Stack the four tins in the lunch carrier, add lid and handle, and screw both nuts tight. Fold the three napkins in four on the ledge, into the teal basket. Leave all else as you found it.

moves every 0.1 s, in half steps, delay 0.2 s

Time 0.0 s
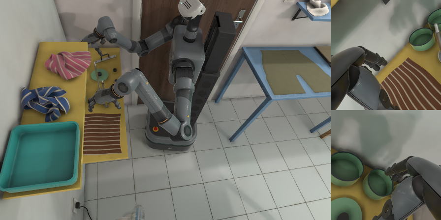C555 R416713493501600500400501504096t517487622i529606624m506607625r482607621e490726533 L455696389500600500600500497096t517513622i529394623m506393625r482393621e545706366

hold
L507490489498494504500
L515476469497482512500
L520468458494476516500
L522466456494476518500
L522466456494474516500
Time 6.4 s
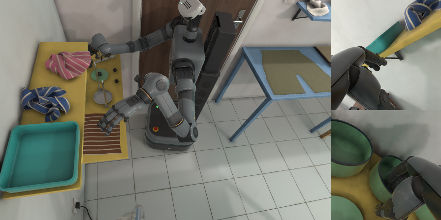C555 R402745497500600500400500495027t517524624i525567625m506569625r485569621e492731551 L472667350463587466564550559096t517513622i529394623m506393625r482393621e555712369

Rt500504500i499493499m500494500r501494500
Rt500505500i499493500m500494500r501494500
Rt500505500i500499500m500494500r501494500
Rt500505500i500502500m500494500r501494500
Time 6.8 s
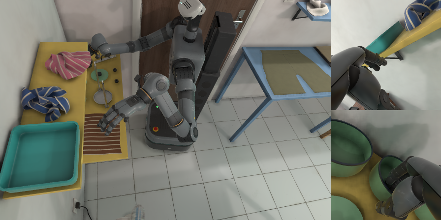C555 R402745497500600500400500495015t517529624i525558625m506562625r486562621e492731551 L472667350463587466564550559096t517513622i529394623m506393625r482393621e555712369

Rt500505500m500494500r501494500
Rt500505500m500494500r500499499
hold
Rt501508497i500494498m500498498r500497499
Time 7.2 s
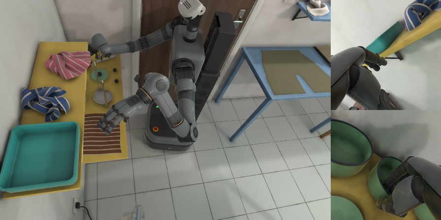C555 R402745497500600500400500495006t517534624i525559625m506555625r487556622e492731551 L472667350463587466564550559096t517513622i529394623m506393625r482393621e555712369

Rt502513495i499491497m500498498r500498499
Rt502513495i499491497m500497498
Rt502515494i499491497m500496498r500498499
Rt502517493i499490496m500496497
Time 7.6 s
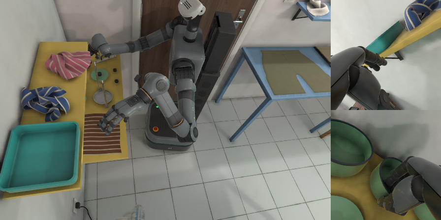C555 R402745497500600500400500495000t517538623i524557624m506553624r487555620e492731551 L472667350463587466564550559096t517513622i529394623m506393625r482393621e555712369

hold
Rt502517493i499489496m500495498
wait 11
R500494500
R502486500e493488511
R502484498e490484517
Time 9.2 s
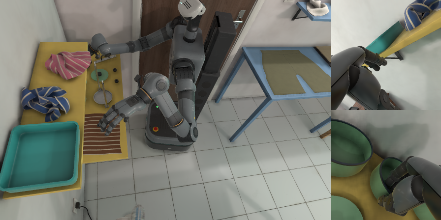C555 R402745497500600500400500495000t517539623i524556624m506552624r487555620e491730551 L472667350463587466564550559096t517513622i529394623m506393625r482393621e555712369

R502482500t501517494m500496498r500497499e489484513
R505474492500496500500e490488503
R505460488500494500500e488484499
R507460487500492500500t501518493i499487495r500496498
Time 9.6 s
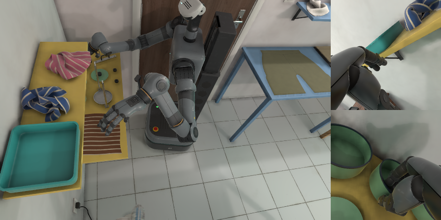C555 R403740495500600500400500494000t517539623i524556624m506552624r487555621e489728553 L473667349463587466563550559096t517513622i529394623m506393625r482393621e555712369

R507460487500492500500t502520491i499486494m500495497
R506460484500492500500t502523490i499484493m500494497r500495498
R506464484500494500500t502524489i499483493
R507476489500496500500i499483492
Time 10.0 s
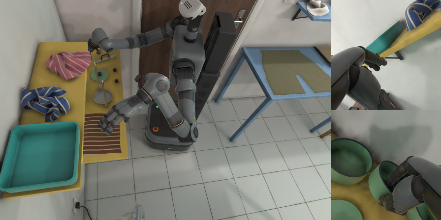C555 R405732492500600500401500488000t517539623i524557625m506552624r487555621e487724551 L473667350463587466564550559096t517513622i529394623m506393625r482393621e555712369

R505490494
hold
hold
R521500494499496506500
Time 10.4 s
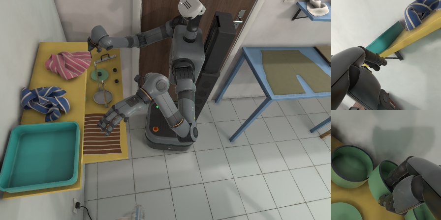C555 R406729491500600500401500486000t517540623i524556624m506552624r487556621e486723550 L472667350463587466564550559096t517513622i529394623m506393625r482393621e555712369

R542500486501492512500
R550500483503490514500
R500498500500500500500
hold
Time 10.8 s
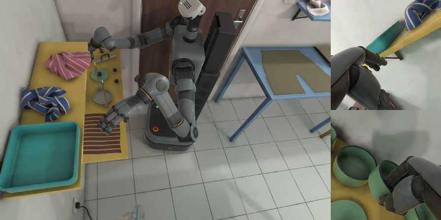C555 R409729490498600500401498484000t517540623i524556624m506552624r487556621e488725551 L473667350463587466564550559096t517513622i529394623m506393625r482393621e555712369

hold
Rr500494497
hold
B499500500
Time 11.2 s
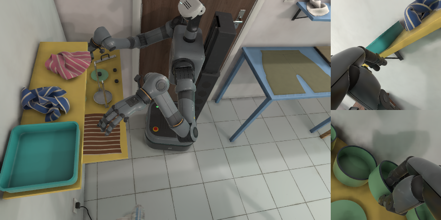C555 R409729489498600500401498484000t517540623i524556624m506552624r487556621e488725551 L472667350463587466564550559096t517513622i529394623m506393625r482393621e555712369

B492500500
B479500500
R506494501 B465500500
B453500500
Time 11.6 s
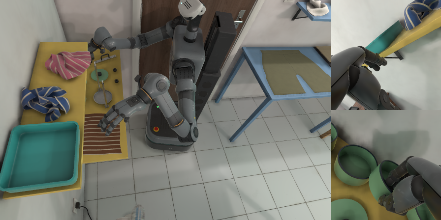C555 R410730490498600500401498484000t517540623i524556624m506552624r487555620e489725551 L474667350464587466564550559096t517513622i529394623m506393625r482393621e556712369

B445500501
B439500500
B438500500
R502496500500500502500 B441500500
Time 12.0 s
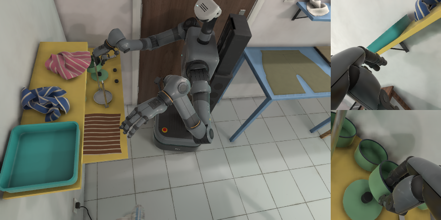C555 R435729489498600500401498484000t517539623i524556624m506552624r487555620e514725550 L499667349464587466564550559096t517513622i529394623m506393625r482393621e582712368

B445500500
B455500500
B466500500
B481500500
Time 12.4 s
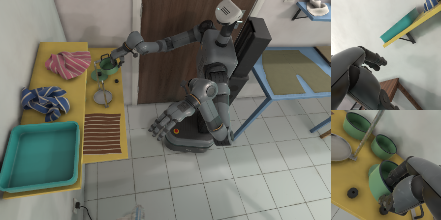C555 R459729488497600500401497484000t517539623i524556624m506552624r487555620e538725550 L523666348463587466563550559096t517513622i529394623m506393625r482393621e605712367

B493500503
Rt503523490i499483492 B500500516
B501500533
R502498496 L504500496 B500500545
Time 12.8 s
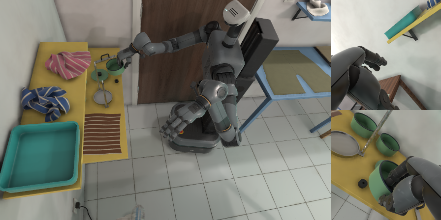C555 R463729486497600500401497483000t517539623i524556624m506552624r487555620e542725548 L529667347464587466563550560096t517513622i529394623m506393625r482393621e612712367

B500500541
B500500525
hold
R497502506 L493498507
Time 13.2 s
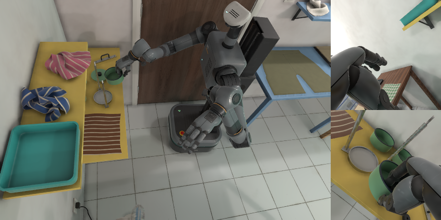C555 R465729467497600500404497472000t517539623i524556624m506552624r487555620e535725539 L547667336468587462555550567096t517513622i529394623m506393625r482393621e626713366

R500500504
hold
hold
hold
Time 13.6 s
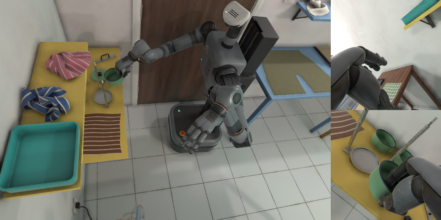C555 R465729468497600500404497472000t517539623i524556624m506552624r487555620e536725539 L545667337468587462556550566096t517513622i529394623m506393625r482393621e625712366

hold
R500506484499496506500
R499514468499492512500
R500518462496490516500
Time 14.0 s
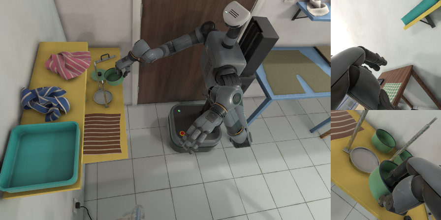C555 R465730467496600499404496471000t517539623i524556624m506552624r487555620e536726539 L545667338468587462556550566096t517513622i529394623m506393625r482393621e625712366

R500518462496490516500
R500518464496492516500e501502506
R498518464497492514500e493492513
R493516467497490508500t502522490i499482492m500495498e492490503
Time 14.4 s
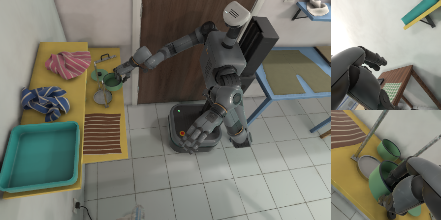C555 R464734459485599497408485465000t517539623i524556624m506552624r487555620e537727539 L545667337468587462556550566096t517513622i529394623m506393625r482393621e625712366

R489514469500490504500e495490491
R487514469500488502500e493488485
R485514470500490500500e489482491
R478510476498494500500e482474494
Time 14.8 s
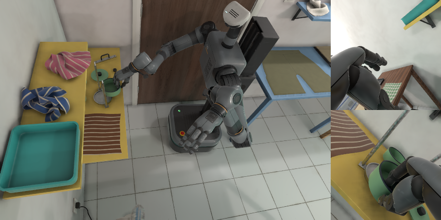C555 R462737451482598495411481458000t517539623i524556624m506552624r487555620e535725538 L545667337468587462556550566096t517513622i529394623m506393625r482393621e625712366

R472506483e485474492
R469504487e489480485
R469504485e487474485
R469506485e485468488
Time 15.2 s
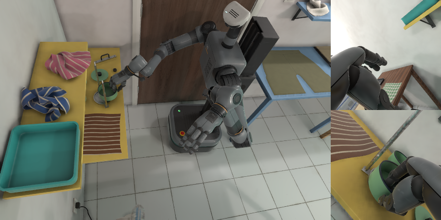C555 R457739447483598494412482456000t517539623i524556624m506552624r487555620e532719535 L545667337468587462556550566096t517513622i529394623m506393625r482393621e625712366

R471504489e487474487
R482502494
R494498497
hold
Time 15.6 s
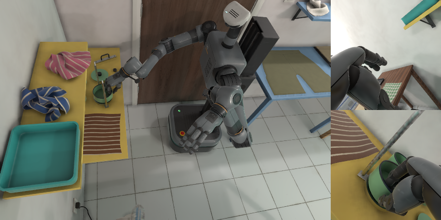C555 R451741444483598494412482456000t517539623i524556624m506552624r487555620e530715533 L545667337468587462556550566096t517513622i529394623m506393625r482393621e625712366

hold
R502502500
R502508500
R500510500
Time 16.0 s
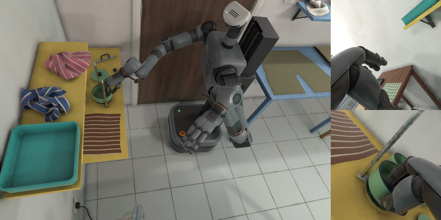C555 R451741444482598494412481456000t517539623i524556624m506552624r487555620e530714532 L545667337468587462556550566096t517513622i529394623m506393625r482393621e625712366

R500508500
R502508500
R502508500
hold
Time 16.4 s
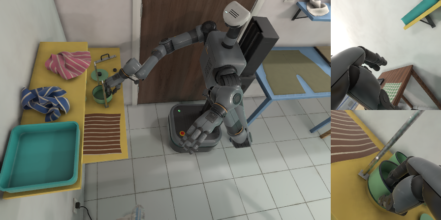C555 R451743444482598494412481456000t517539623i524556624m506552624r487555620e531715532 L545667337468587462556550566096t517513622i529394623m506393625r482393621e625712366

hold
R500500500t501517493i499486494m500497498r500495498
Rt500506498i500495498m500499499r500498499
Rt500499500i500501500m500501500r500501500
Rt500499500i500501500m500501500r500502500
Rt500499500i500502500m500502500r500502500
Rt500498500i500502500m500503500r500502500
Rt500494500i501506500m500507500r500505500
Rt500487500i501511500m500512500r499509500
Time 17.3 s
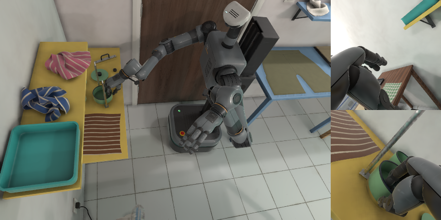C555 R451744444482598494412481456003t517537623i525559625m506554624r487557620e531716532 L545667337468587462556550566096t517513622i529394623m506393625r482393621e625712366

Rt500484500i501515500m500516500r499514500
Rt500489500i501510500m500513500r499512500
hold
hold
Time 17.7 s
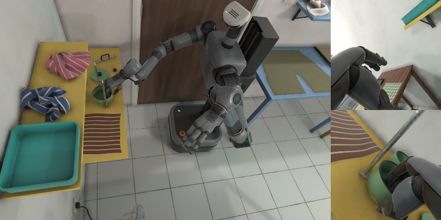C555 R451744444482598494412481456031t517523623i526571625m506568624r485569621e531716532 L545667337468587462556550566096t517513622i529394623m506393625r482393621e625712366

hold
hold
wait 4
R500484500
R500466500
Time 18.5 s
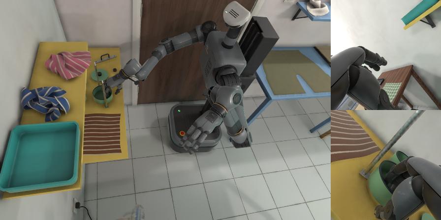C555 R451744444482598494412481456037t516520623i526574625m506573624r485574620e531716532 L545667337468587462556550566096t517513622i529394623m506393625r482393621e625712366

R500456500
R502460502
R504464504500504496500
R505470509501506494500
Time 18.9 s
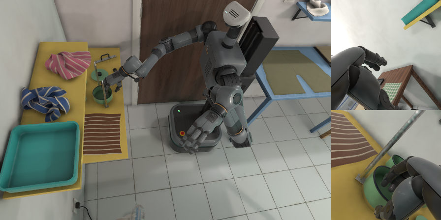C555 R451736444482598493412481456037t516520623i526574625m506573624r485574620e529713532 L545667337468587462556550566096t517513622i529394623m506393625r482393621e625712366

R505472509501508494500
R505474509501508494500
R504484504
R502494502500502498500
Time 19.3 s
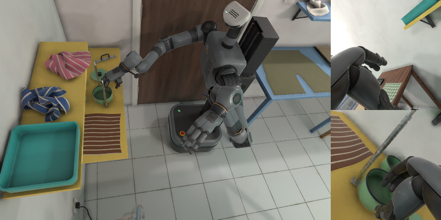C555 R452730446486599495409485461037t516520623i526574625m506573624r485574620e528710531 L545667337468587462556550566096t517513622i529394623m506393625r482393621e625712366

hold
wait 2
R500500504 B500500501
R499500506 L502500498 B500500503
R497500508500502500500 L506500497 B500500506
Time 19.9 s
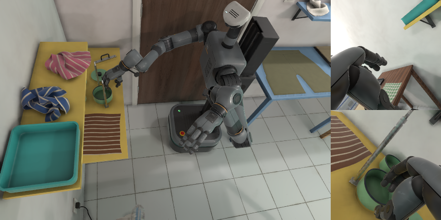C555 R453729446487599495409486461037t516520623i526574625m506573624r485574620e528710531 L545667337468587462556550566096t517513622i529394623m506393625r482393621e625712366

R497500508 L511500495500498500500 B500500508
R499500510500502500500 L513500495 B500500511
R499500514500502500500 L513498495500498500500 B500500513
R496498520500504500500 L513498495500498500500 B500500515
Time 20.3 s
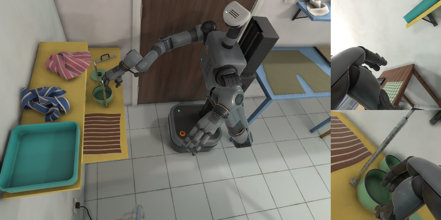C555 R453729445487599495409486461037t516520623i526574625m506573624r485574620e527710531 L549667335469587461554550568096t517513622i529394623m506393625r482393621e628713367

R493498525500504500500 L511500495500498500500 B500500516
R493500533500506500500 L508500497500498500500 B500500517
R490502537500506500500 L508500499500498500500 B500500518
R490500539500506500500e497502530 L508500499500498500500 B500500520
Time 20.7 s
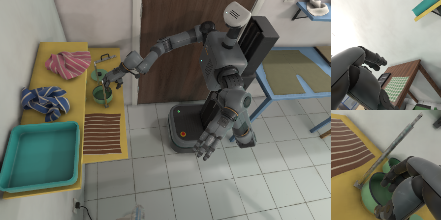C555 R454729442487599494410486459037t516520623i526574625m506573624r485574620e525712530 L558667331471587459550550571096t517513622i529394623m506393625r482393621e634714367

R490498543500508500500 L508500497500498500500 B500500522
R489500545500508500500 L506500497 B500500523
R487500547500508498500 L506500499 B500500523
R487500551500508500500 L504500498 B500500523
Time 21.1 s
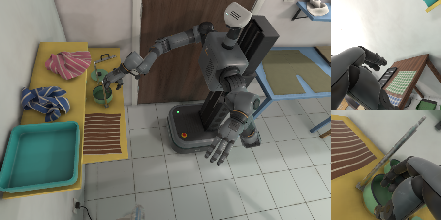C555 R454729440487599494410486459037t516520623i526574625m506573624r485574620e522713530 L570667327474587457545550574096t517513622i529394623m506393625r482393621e642714369

R487500553500508500500 L502500500500498500500 B500500524
R486500555500510500500 L502498500 B500500524
R486500555500510500500 L502498500 B500500524
R487500553500508500500 B500500524
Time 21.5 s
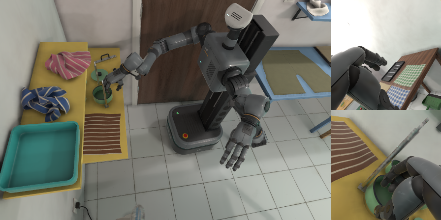C555 R454729439487599494410486458037t516520623i526574625m506573624r485574620e520715530 L582667324477587456539550578096t517513622i529394623m506393625r482393621e651714371

R485500555500510498500 B500500524
R486500555500510498500 B500500523
R487500553500508500500 L498500502 B500500521
R485500553502508500500e500500538 L494500501 B500500520
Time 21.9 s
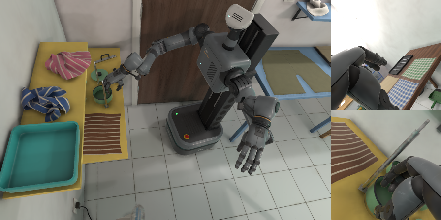C555 R454729439487599494410486458037t516520623i526574625m506573624r485574620e518717530 L593667322480587454534550580096t517513622i529394623m506393625r482393621e657714372

R487500551502510500500 L494500501500502500500 B500500519
R487500547500508500500 L494500501 B500500518
R489500545500508500500 L494500501 B500500517
R490500541500506500500 L492498501 B500500515
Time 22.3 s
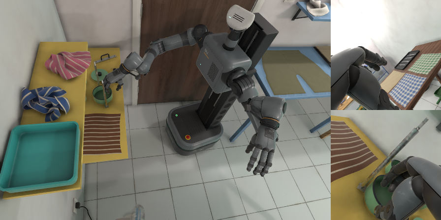C555 R454729440487599494410486458037t516520623i526574625m506573624r485574620e516717531 L602667320483587453529550582096t517513622i529394623m506393625r482393621e664714374

R490500539500506500500 L492498501500502500500 B500500513
R490500535500506500500 L490500501 B500500510
R491500531500506498500 L490500501500502500500 B500500508
R493500525500504498500 L490500501 B500500506
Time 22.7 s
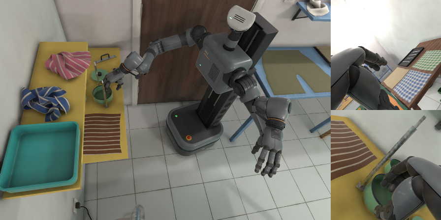C555 R454729442487599494410485459037t516520623i526574625m506573624r485574620e514719533 L609667320485587453526550583096t517513622i529394623m506393625r482393621e670714376

R496500520500504500500 L488500503500502500500 B500500504
R496500516 L488500503
R499500514500502500500 L490498501498502500500 B501500501
R503500512500502500500 L492498501 B502500500
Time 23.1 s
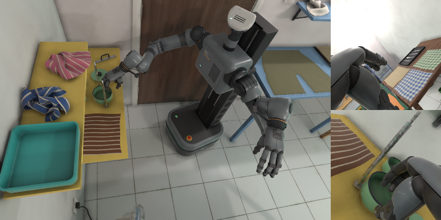C555 R453729444487599494409486460037t516520623i526574625m506573624r485574620e514720534 L609667320485587453526550583096t517513622i529394623m506393625r482393621e671713376

R507500513 L492500501500502500500 B505500500
R511500511 B507500499
R513500509 B509500499
R517502510 B510500499
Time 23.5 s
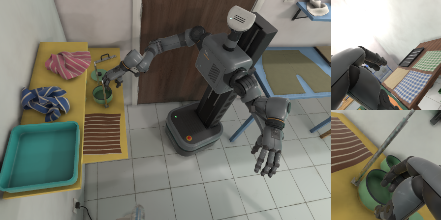C555 R453729446487599494409486461037t516520623i526574625m506573624r485574620e513720535 L607666319484586452527550582096t517513622i529394623m506393625r482393621e669713375

R521500510 B512500500
R523500510 B513500500
R525500511 B514500500
R527502513 B515500500
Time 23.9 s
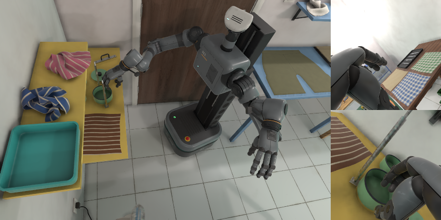C555 R453729446487599494409486461037t516520623i526574625m506573624r485574620e510722536 L602667317484587452527550582096t517513622i529394623m506393625r482393621e664713373

R529500515e506502519 B516500500
R529500515 L500500500 B516500500
R529500513 B516500500
R529502513 B516500500
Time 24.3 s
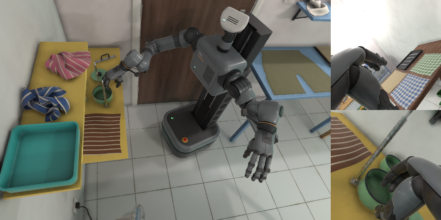C555 R453729446487599494409485461037t516520623i526574625m506573624r485574620e506723537 L596667314484587452527550582096t517513622i529394623m506393625r482393621e658713370

R527500513 B516500500
R525500513 B515500500
R523498512 B513500500
R523500510 B512500500
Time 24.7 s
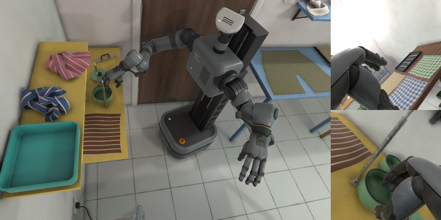C555 R453729446487599494409486461037t516520623i526574625m506573624r485574620e502725537 L590667311484587453527550582096t517513622i529394623m506393625r482393621e652713367

R521500510 B511500500
R515500508 B509500500
R511500507 B507500500
R510500505 B505500500
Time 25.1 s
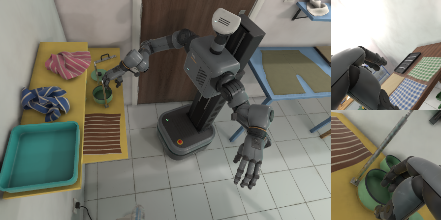C555 R453729446487599494409486461037t516520623i526574625m506573624r485574620e499726537 L586667309484587452527550582096t517513622i529394623m506393625r482393621e648713365

R506498503 B503500500
hold
R502500500
hold
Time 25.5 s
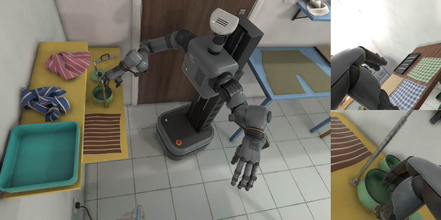C555 R452729446487599494409486461037t516520623i526574625m506573624r485574620e498726537 L584667308484587452527550582096t517513622i529394623m506393625r482393621e647713364

hold
hold
Re505508494
Re514530477
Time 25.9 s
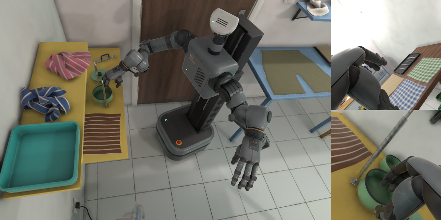C555 R453729446487599494409486461037t516520623i526574625m506573624r485574620e498726537 L584667308484587452527550582096t517513622i529394623m506393625r482393621e647713364

Re526550458
Re535554449
R500498498e538552445
Re538546443
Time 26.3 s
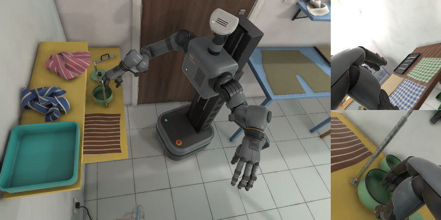C555 R453729446487599494409486461037t517520623i526574625m506573624r485574620e504735530 L584667308484587452527550582096t517513622i529394623m506393625r482393621e647713364

Re540542442
Re542536440
Re540530444
hold
